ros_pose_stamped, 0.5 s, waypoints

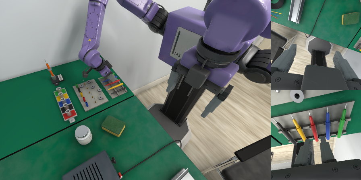R 359 -294 61, -48 9 -87, -17 -98 0, 24. L 431 137 340, 0 0 -100, 0 -100 0, 94. Base. Camera 692 182 600, -51 -44 -74, -71 70 7
right_pose: {position: {x: 0.3587, y: -0.2941, z: 0.0606}, orientation: {x: -0.964, y: 0.084, z: 0.251, w: 0.022}}
right_gripper: {position: 0.0240}
left_pose: {position: {x: 0.4313, y: 0.1369, z: 0.3400}, orientation: {x: -1.000, y: 0.000, z: 0.000, w: 0.000}}
left_gripper: {position: 0.0940}
base: {forward: 0.0000, left: 0.0000, turn_left: 0.000}

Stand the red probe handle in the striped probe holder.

right_pose: {position: {x: 0.3542, y: -0.2936, z: 0.0285}, orientation: {x: -0.962, y: 0.084, z: 0.259, w: 0.023}}
left_pose: {position: {x: 0.4310, y: 0.1371, z: 0.3401}, orientation: {x: -1.000, y: 0.000, z: 0.000, w: 0.000}}
base: {forward: 0.0001, left: 0.0000, turn_left: 0.000}
